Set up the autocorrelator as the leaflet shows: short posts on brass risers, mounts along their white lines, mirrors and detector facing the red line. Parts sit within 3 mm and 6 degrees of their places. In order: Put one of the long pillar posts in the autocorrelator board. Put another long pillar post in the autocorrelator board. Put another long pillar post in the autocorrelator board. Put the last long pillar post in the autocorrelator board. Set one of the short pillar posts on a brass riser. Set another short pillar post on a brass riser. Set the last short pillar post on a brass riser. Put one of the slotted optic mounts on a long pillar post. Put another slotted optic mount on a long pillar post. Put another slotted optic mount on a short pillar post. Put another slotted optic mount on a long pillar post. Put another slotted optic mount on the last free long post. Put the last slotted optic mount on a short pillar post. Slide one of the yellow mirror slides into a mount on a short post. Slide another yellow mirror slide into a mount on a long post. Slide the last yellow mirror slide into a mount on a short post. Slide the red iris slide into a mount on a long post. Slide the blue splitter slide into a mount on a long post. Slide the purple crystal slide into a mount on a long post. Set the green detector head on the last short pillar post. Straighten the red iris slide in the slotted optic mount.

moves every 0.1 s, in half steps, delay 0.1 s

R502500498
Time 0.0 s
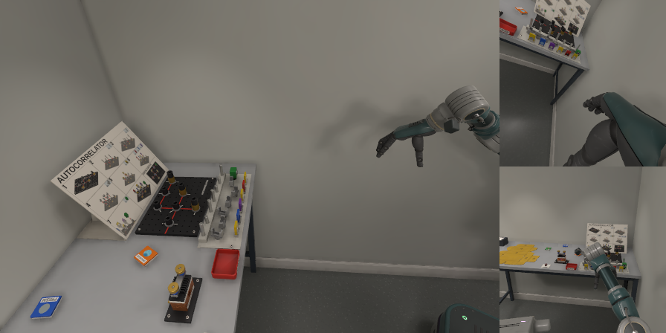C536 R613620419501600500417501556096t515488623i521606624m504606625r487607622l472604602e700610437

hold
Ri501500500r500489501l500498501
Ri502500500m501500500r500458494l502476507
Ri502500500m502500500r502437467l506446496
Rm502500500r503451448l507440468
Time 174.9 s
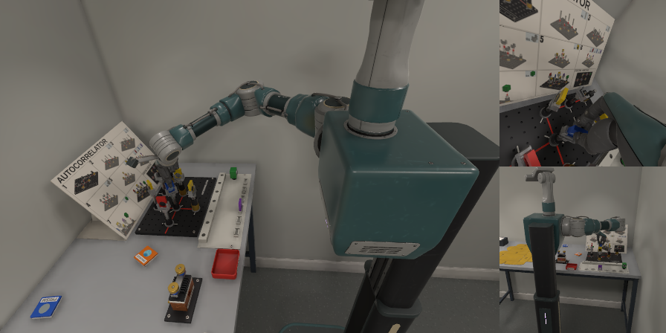C536 R418643428503600500449502586003t515535625i524552626m506555625r490543556l478542551e498575452

Rt503508498i499498499m500498499
Rt500499500i500501500m500499500
Rm500501500
Rt500499500i500502501m500502500
Rt501499499i501505501m500503500
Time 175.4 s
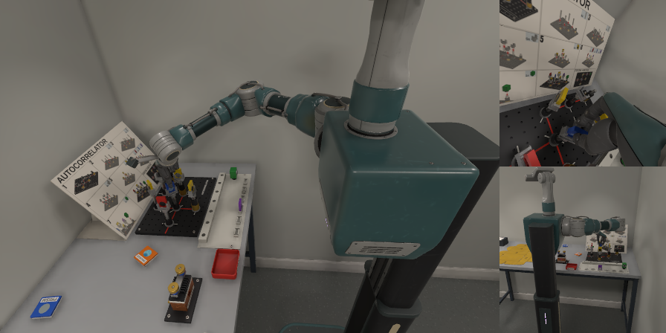C536 R419644428504600500449502586006t515533625i524551626m506555625r490543556l478542551e498576452

R504496498t501502500i501502501m500501500
R504476498500496500500t501497499i500507500m500505500r500500501l500500501
R510454497500488500500t500493499i500516499m500509500r500499504
R536446495500476502500t500494499i500514500r500497505l501498505
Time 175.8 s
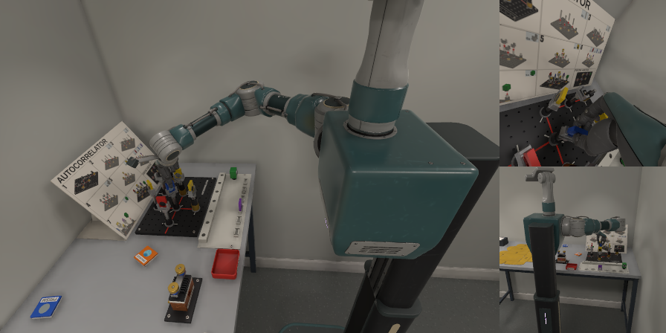C536 R419643428504600500449502586008t515532625i524553627m506558625r490543556l478542551e498575452

R566456494500464502500t500498500i500507499m500503501r500498506l500499503
R590474494500460500500r500500504l501497504
R600492495500462500500i500499499r500500504l501498503
R604508492498464500500t500501500i500499500r500500502l501499503
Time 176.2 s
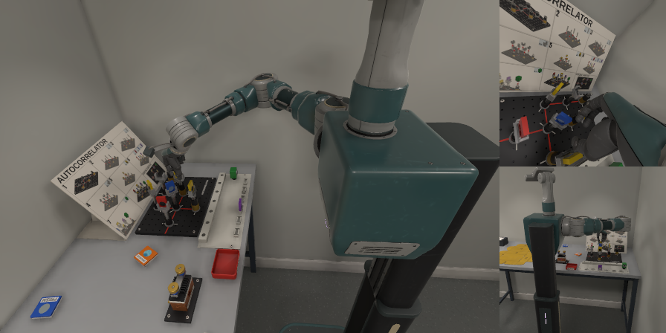C536 R428634428503600501433501574024t515527624i524566626m506565625r490540562l478540555e512572460

R604516492498464500500r500500502
R602524492500466500500m500501500
R600530493500468500500r500500501l500501501
R598538493500468500500
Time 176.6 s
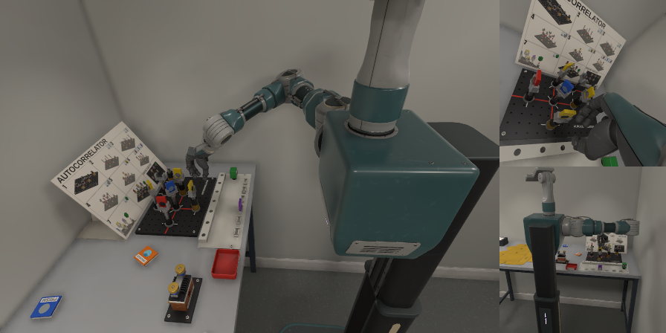C536 R452636427502600501414501551022t515528624i524565625m506565625r490540565l479539558e534572467

R596544493498468500500
R590552494498468500500
R580556495500468500500
R564558496500470500500
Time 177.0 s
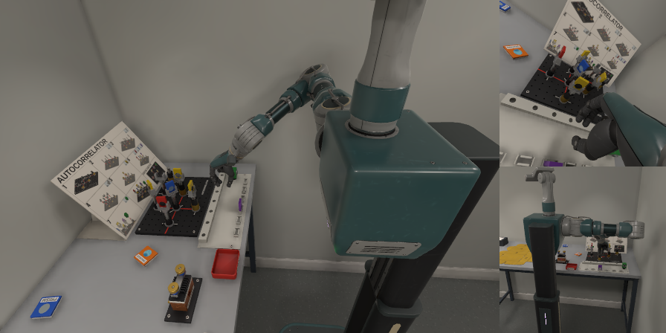C536 R471645425502600500405501530023t515528624i524565625m506566625r490540566l479539559e555569468

R548558496498474500500
R530554497498480500500e516502499
R516544499500486500500e502508500
R506524497500492500500
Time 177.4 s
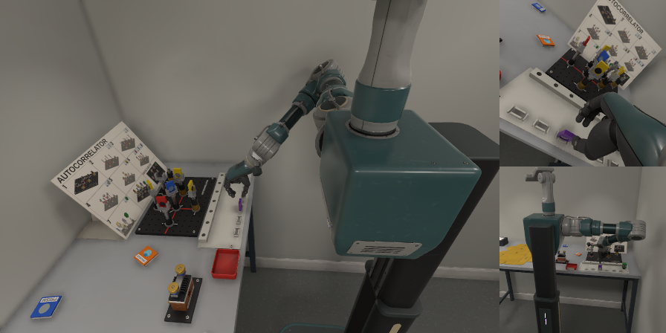C536 R482657425501600500401501512023t515528624i524565625m506566625r490540566l479539559e562567467

R502508498
hold
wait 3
R498500498
hold
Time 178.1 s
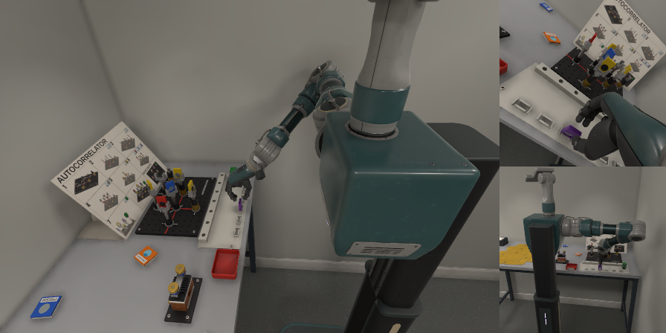C536 R483661425501600500400501508023t515528624i524565625m506566625r490540566l479539559e562568467

hold
hold
R502512496
R502524496t500503500i500497500m500497500
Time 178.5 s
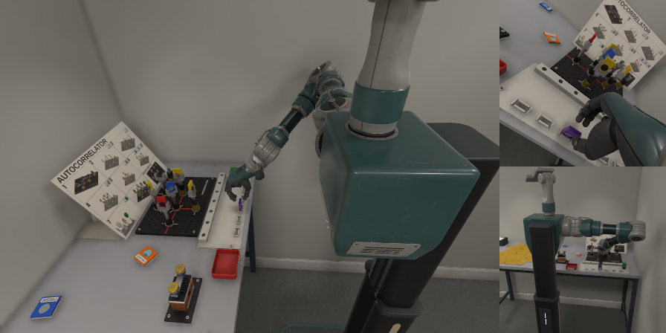C536 R482661425501600500400501508023t515528624i524565625m506566625r490540566l479539559e562568467

R502528498t500505500i500495500m500495500
R500522498i500495500m500495500
R502512498t500504500i500495500m500495500
Rt500504500i500495500m500495500
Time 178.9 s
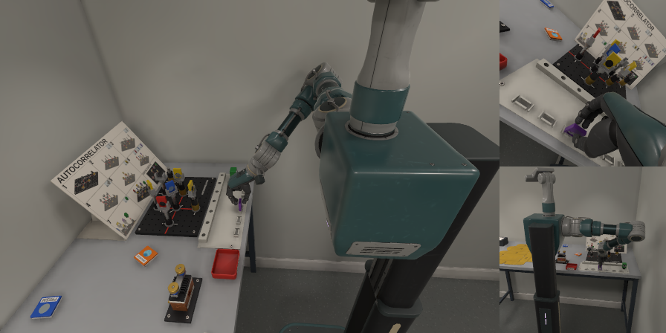C536 R482665425501600500400501508015t515531624i524562625m506562626r490540566l479539559e558570468

Rt500504500i500494500m500495500
Rt500504500i500494500m500494500
Rt499500500i500499500m500494500
Rt500504499i499498499m500499499
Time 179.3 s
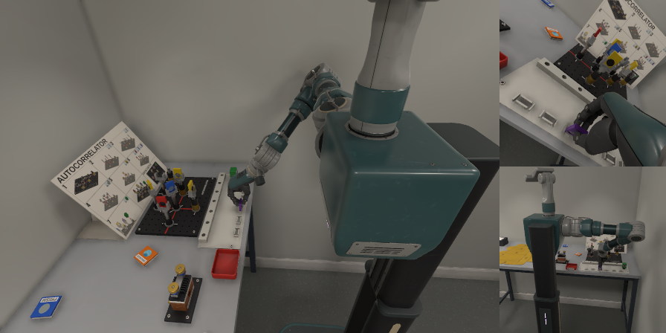C536 R482666425501600500400501508006t515535625i524555626m506556626r490540566l479539559e558570468

Rt501509497i499496498m500498498r500500499l500500499
R500496498t501514495i499494498m500497497r500500497l501500497
R498476498500506502500m500495497
R494454501500514502500t501511496i498494498r500500497l501501497
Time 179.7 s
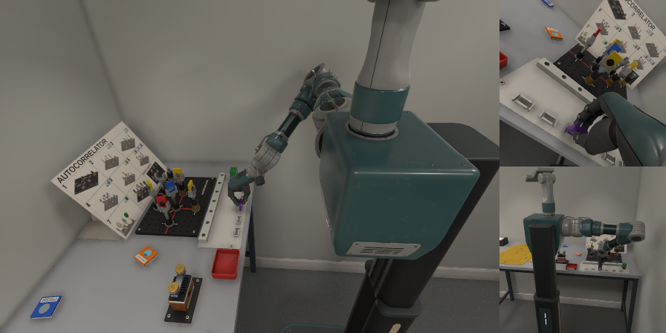C536 R482666425501600500400501508004t515536624i524555626m506555626r490540565l478539559e558570468

R478436504500526500500r500500497
R459428510500538500500l500500498
R437426516500544500500r500500497l500500498
R424432521500544500500
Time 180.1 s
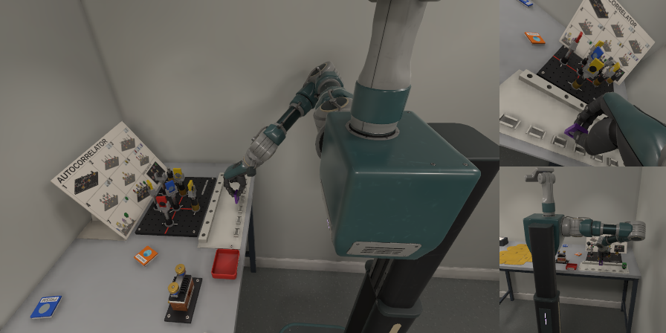C536 R478654426501600500403501526004t515537624i524555626m506555625r490540561l479540555e559569467

R416438522500544500500r500501497l500501498
R414442524502542500500e416504502
R412448524502542500500e407498497
R410452524500542500500t501510497r500501499l500501499e409492492
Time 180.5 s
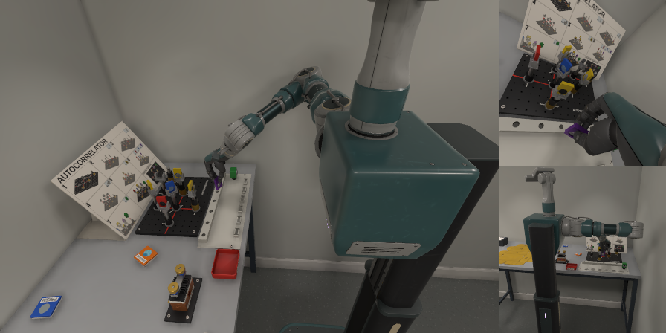C536 R461641432501600500416501554004t515537624i524555626m506555625r490541558l479541552e545571468

R408456527500540500500
R406458527502540500500
R406464527502542500500r499501499l500500499
R404468527500542502500
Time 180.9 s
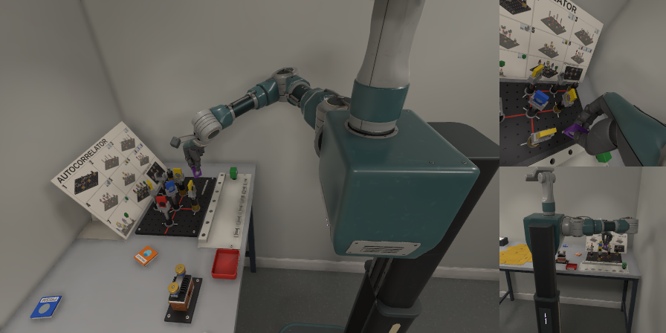C536 R441632438501600500436501577004t515536624i524555626m506555625r490542557l478542551e525570465

R402474529500544502500e404492459
R402480529502546500500e399490447
R404490529502548500500
R408504527502550502500
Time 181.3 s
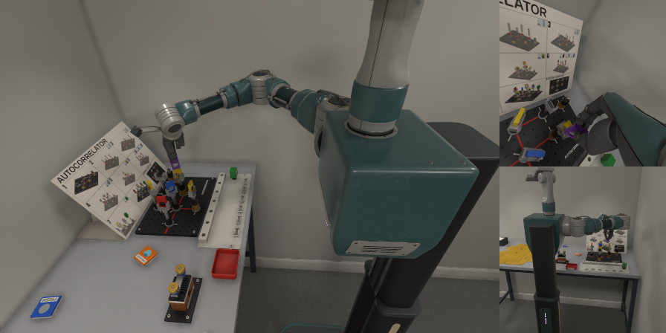C536 R420627444502600499464501593004t515536624i524555626m506555625r489542556l478542551e504568456

R424522523502550502500
R443538517502546502500
R469546509502534502500
R490544505502522502500
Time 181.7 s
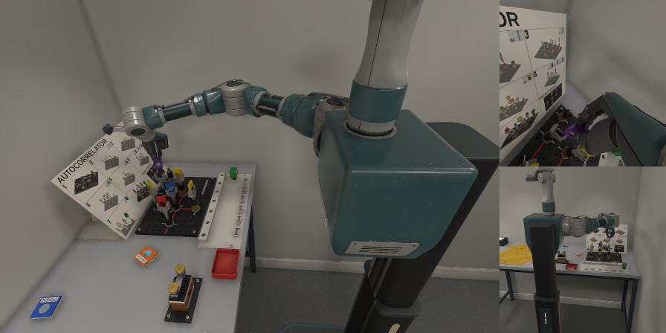C536 R403631449501600500498501600004t515536624i524555626m506555625r489542556l478542551e485572441

R502526502
hold
R502500498500500500500
hold
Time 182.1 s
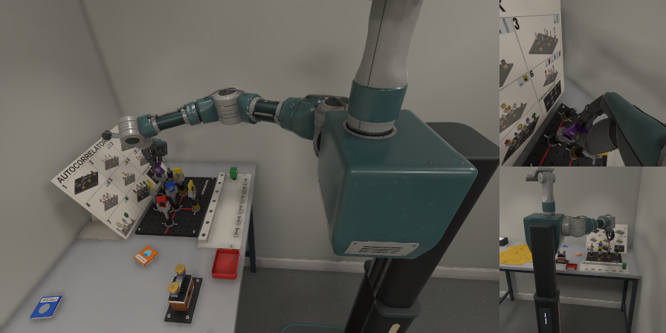C536 R401637450501600500508500600004t515536624i524555626m506555625r489542556l478542551e482575436

hold
hold
hold
R506496497
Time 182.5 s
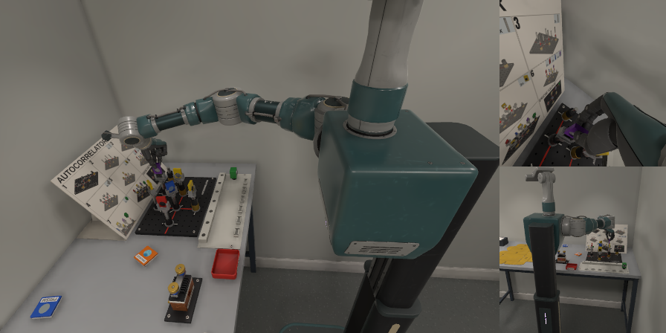C536 R401637450501600500508500600004t515536624i524555626m506555625r489542556l478542551e481575436

R506496497
hold
R504498498
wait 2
R504498498502500502500
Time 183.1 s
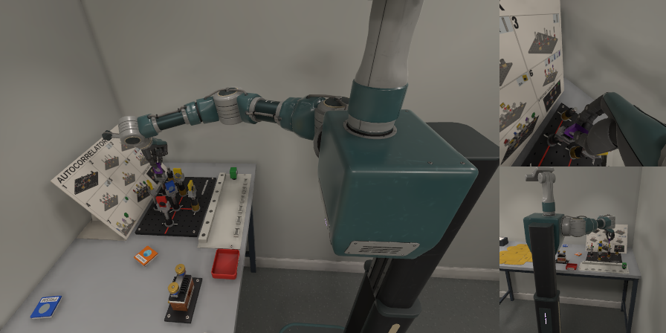C536 R401637450501600500508500600004t515536624i524555626m506555625r489542556l478542551e482575436

R504502500507498505500
R504504500507498505500
R504506500504498504500
R502506498
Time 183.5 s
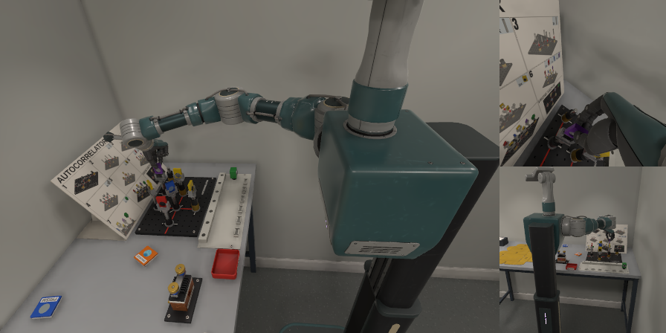C536 R401638451498600503507497600004t515536624i524555626m506555625r489542556l478542551e483576437

R502508498
R502508498
R504508498
R504508498
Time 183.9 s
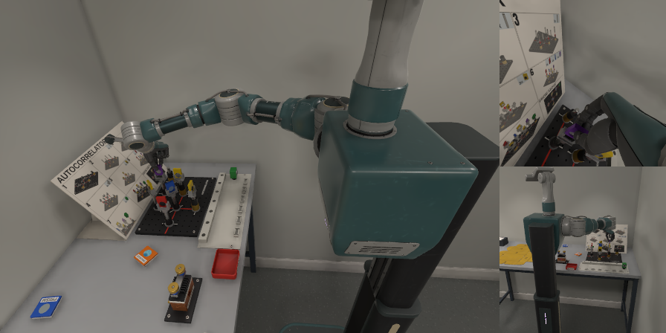C536 R401640451498600504507497600004t515536624i524555626m506555625r489542556l478542551e483577437

R502508498e493500493
R502508498
R502506496
R504508496
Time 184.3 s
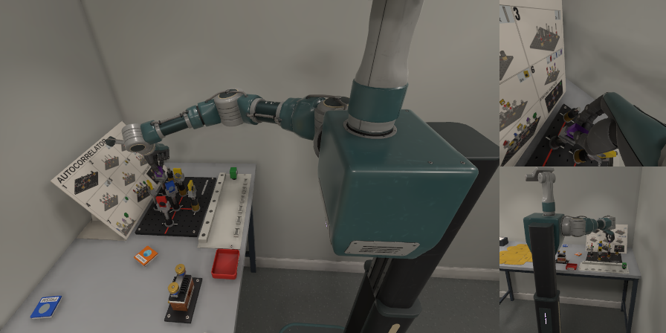C536 R401642451498600504507496600004t515536624i524555626m506555625r489542556l478542551e482577437

R504508498
R504506498
R502502498
hold
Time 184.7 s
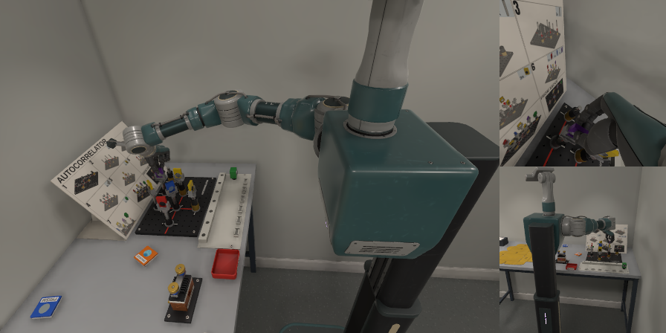C536 R402644451498600504507496600004t515536624i524555626m506555625r489542556l478542551e482578437

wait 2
Rt501505499i500497499m500497499
Rt501500500i500500501m500500501
Rt500499500i500501500m500501500
R502500498500502500500t500499500i499502500m500502500
Rt500498499i500502499m500502499
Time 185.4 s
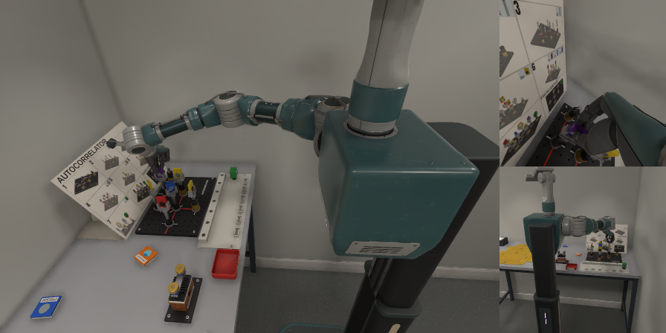C536 R401644451498600504507497600006t516535624i524556627m506556626r489542556l478542551e482578437

R504494498500498500500t500501500i500499500m500499500
R508472499500488500500t500496500i500505500m500505500r500500501l500500501
R516450502500476500500t500490500i500512499m500511500r500500503l501499504
R544448516498460500500t499484500i500516499m500516500r500499503l500499503
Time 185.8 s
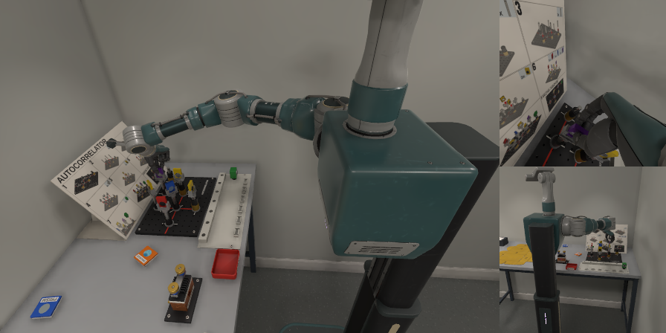C536 R402642451498600503504497600009t516534624i524557626m506558625r489542556l478542551e483577438

R575460527498444498500t499486500i500515500m500514500r500498506l501498505
R598480535500440498500t500492500i500509500m500509500l500500503e628476597
R606496534500442498500t500497500r500500504l500500503
R607510532498444498500r500500502l500500502
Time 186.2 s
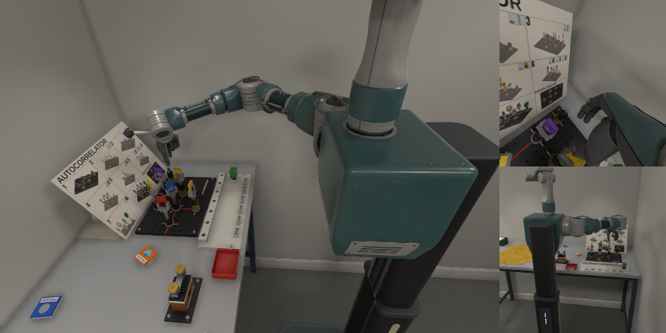C536 R415634456498600502469497595043t515518624i524575626m507575625r490540563l478540556e503571456

R605516532498446498500r500500502
R605524532500450498500
R605528532500450498500r500500501l501500501
R604534535500450498500
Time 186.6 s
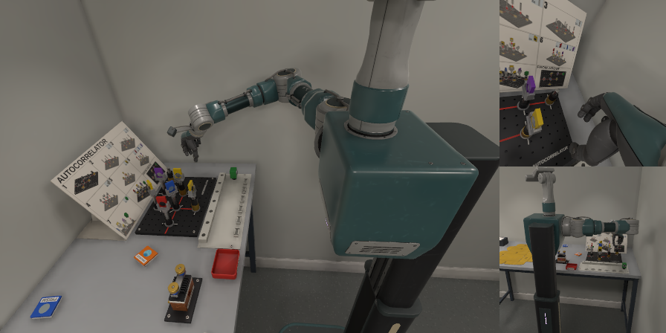C536 R437638463499600500435499576045t515517624i524577625m507577625r490540565l478540558e533571467

R602536535500450500500r500500501
R597544531500450500500l500499501
R593548529500450498500
R581550525500450498500
